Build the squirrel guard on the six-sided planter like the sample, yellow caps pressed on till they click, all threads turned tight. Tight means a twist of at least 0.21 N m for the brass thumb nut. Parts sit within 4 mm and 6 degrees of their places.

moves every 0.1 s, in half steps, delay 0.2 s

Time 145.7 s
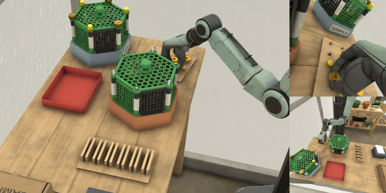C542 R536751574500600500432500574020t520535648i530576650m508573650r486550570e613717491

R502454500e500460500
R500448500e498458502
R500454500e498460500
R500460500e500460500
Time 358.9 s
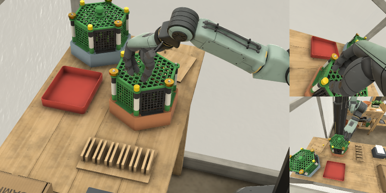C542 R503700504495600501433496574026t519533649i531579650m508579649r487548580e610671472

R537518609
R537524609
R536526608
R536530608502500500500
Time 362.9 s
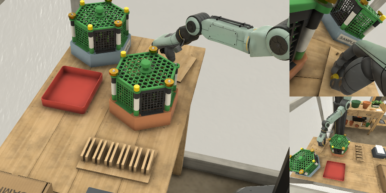C542 R525751574500600500423500564012t519539649i531569650m508572650r487548580e606666497

Rt501509498i499495499m500498499r500500499
Rt501517495i499491498m500496497r500500496
Rt501513496i499494498m500499498
R500496500t501513496i499494498m500496498r500500496
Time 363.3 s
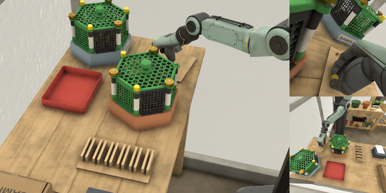C542 R525751574500600500423500564011t520539649i531569650m508569650r487548580e606666497

R500476500t501514496i498493497m499494497r500500497
R500452498i498491497m499493497r500500497
R502428489r500500497
R505412479t502516495i498491497m500492497r500501497
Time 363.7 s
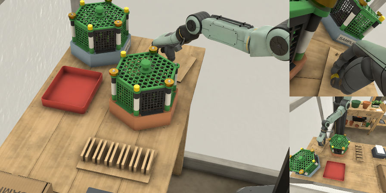C542 R525749574500600500423500564008t519542648i531568650m508570649r487549575e607667497

R506408464500502498500t502519493i498490496m500491496r500501497
R508408450t503520493r500501497
R510412436r500501497
R512420423498502500500i497490496r500501498
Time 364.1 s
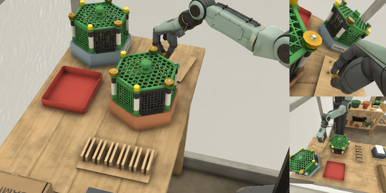C542 R526731569500600501424499565007t519542648i531567650m508570649r487549571e611669490

R514426416r500502499
R515432410498502498500
R517440406498502498500
R516448404498502498500
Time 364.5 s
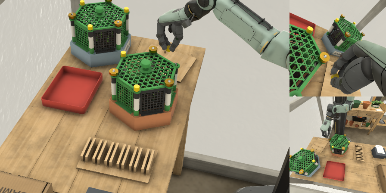C542 R529713553499600501425499566007t519543648i531567650m508570649r487551568e619672480

R513476423
R508516452
R503530479
R499516494t502517495i498491497m500492497
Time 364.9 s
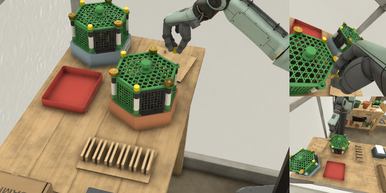C542 R533702534500600501426499567007t519543648i531567650m508570649r487552568e626673472

Rt501513496i499492498m500494498r500500499
hold
Ri498492497
Rm500493497
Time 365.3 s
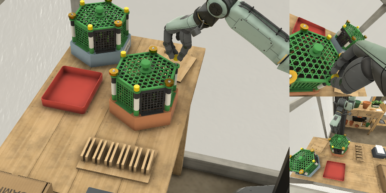C542 R533706531500600500426500567007t519542648i531568650m508570650r487552568e629673471

hold
R500500502
hold
hold
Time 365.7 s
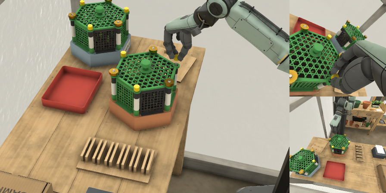C542 R533706531500600500426500567007t519542648i531568650m508570650r487552567e628673471

R500502500500502502500
R502512498503502506500
R501522496506500509500
R501522496
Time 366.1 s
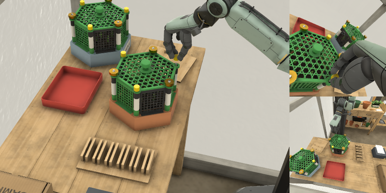C542 R533706531500600500426500567007t519542648i531568650m508570650r487552567e629673471

R502518498501500504500
R500510500500500502500
hold
hold
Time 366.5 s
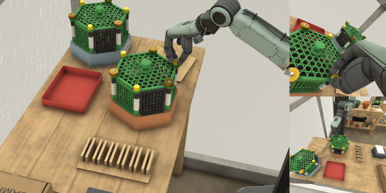C542 R533711530495600502426495567008t519542649i531567650m508570650r487552567e633673468

hold
R500504500t502517494i498490496m499492496
R500508500t502518494
R500508502
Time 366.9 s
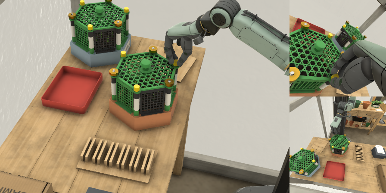C542 R533711531495600502426495567008t519542649i531567650m508570650r487552567e633673468

R500512502t502519493i498490496m500492496
R500514500t503522492i498488496m500491496
R500518500t503525490i497488495m500490495
R500520500t503526490i497487495m500489495
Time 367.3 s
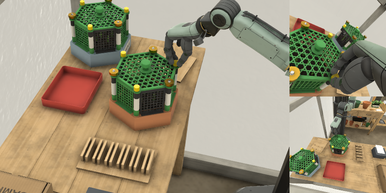C542 R533712531495600502426494567007t519542648i531567650m508569649r487552567e633673468

R500522500
hold
R500522500
hold
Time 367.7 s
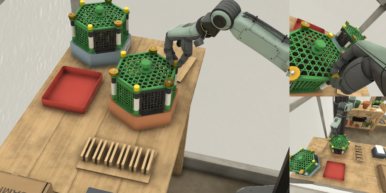C542 R533712531494600503426494567006t519542648i531566649m508569648r487552567e633673468

hold
R500524500
R500528502
R500530502
R500530500
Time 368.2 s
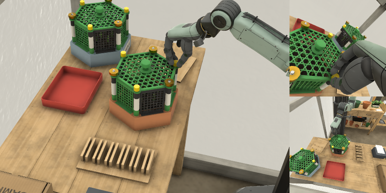C542 R533712531494600503426494567006t519542648i531566649m508569648r487552567e633673468

R500530500
hold
hold
R500514500
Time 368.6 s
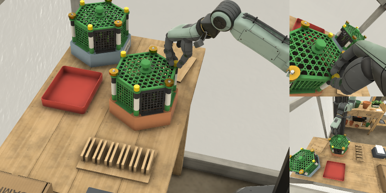C542 R533713531494600503426493567006t519541648i531565649m508568647r487552567e633673468

R500500500
R500500500
R500500500
hold
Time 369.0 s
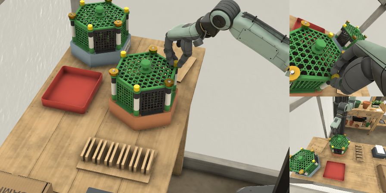C542 R533712531495600502426495567006t519541648i531565649m508568648r487552567e633674468

Rt503525491i497490496m499491496
Rt502516495i498494498m499494498
R500502500t501505498i499498499m500498499
Rt500499500i501500500m501500500
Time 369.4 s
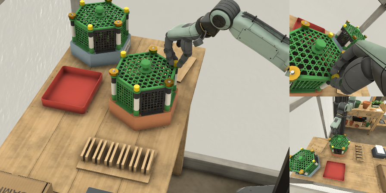C542 R533712531495600502426495567007t519541648i531566650m508569648r487552567e633674468

Rm501501500
R500498500i500501500m500501500
R500482500t500500499m500501500
R500464500t500498500i499503500m500503500
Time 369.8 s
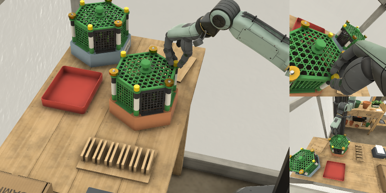C542 R533712531495600502426495567010t519539649i532567650m509570648r487552567e633673468

R500456500t500494500i499509500m500507500r500498504
R500460500i500510500m500508501r500497507
R500476500m500505501r500497509
R500492500r500499507
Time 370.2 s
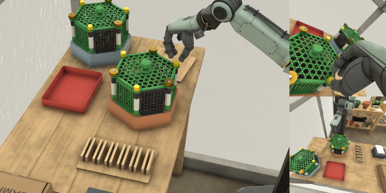C542 R533704531495600502426494567022t519535649i531575650m509577649r487550571e631673469

Rr500500505
Ri500501500r500500503
Rr500500502
Rt500495501i499507502m499496498
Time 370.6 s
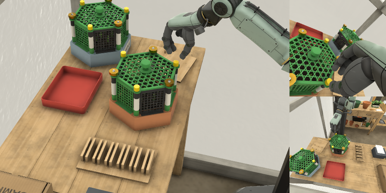C542 R533703531495600502426495567026t519533648i531578650m509579649r487549578e631674469

Rt500481503i497522504m498482484
Rt501470502i494535501m498473461
Rt501462498i491535497m500479453
Rt500471496i493524495m501492463
Ri495512497
